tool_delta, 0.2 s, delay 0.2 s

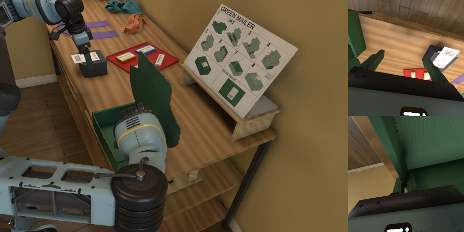R 25 696 603, 33 92 19, -49 0 87, 9. L -281 567 961, 15 98 10, -49 -2 87, 110. Base. Camera 747, 8 65 76, 99 -12 0

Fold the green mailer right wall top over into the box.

R498502502500501500499 L497502503500500500500 B563547499
